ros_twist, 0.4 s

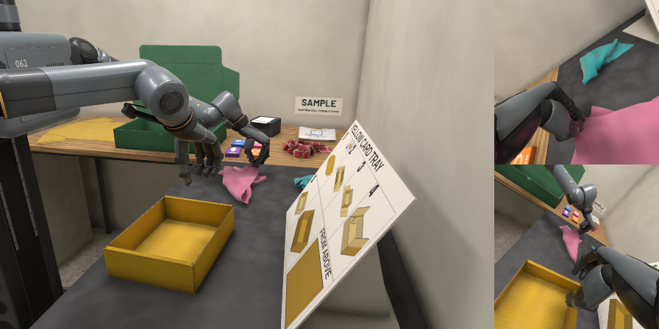R 581 -152 161, 0 1 -100, 30 95 1, 37, tips 16 20 124, 26 74 125, 6 74 124, -15 74 121. L 670 236 50, 0 -1 -100, -97 -24 0, 0, tips 16 -36 122, 23 -45 123, 6 -49 124, -13 -48 121. Base. Camera 803 -809 444, -15 92 -35, 99 16 1

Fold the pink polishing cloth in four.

right_twist: {linear: {x: 0.007, y: 0.013, z: 0.000}, angular: {x: -0.01, y: 0.01, z: -0.05}}
right_gripper: {position: 0.037}
right_thumb: {thumb_x: 0.000, thumb_y: 0.000, thumb_z: 0.000}
right_index: {index_x: 0.000, index_y: 0.000, index_z: 0.000}
right_middle: {middle_x: 0.000, middle_y: 0.000, middle_z: 0.000}
right_ring: {ring_x: 0.000, ring_y: 0.000, ring_z: 0.000}
left_twist: {linear: {x: -0.001, y: 0.002, z: 0.006}, angular: {x: 0.00, y: 0.00, z: -0.02}}
left_gripper: {position: 0.000}
left_thumb: {thumb_x: 0.000, thumb_y: 0.000, thumb_z: 0.000}
left_index: {index_x: 0.000, index_y: 0.000, index_z: 0.000}
left_middle: {middle_x: 0.000, middle_y: 0.000, middle_z: 0.000}
left_ring: {ring_x: 0.000, ring_y: 0.000, ring_z: 0.000}
cmd_vel: {linear: {x: 0.000, y: 0.000}, angular: {z: 0.000}}
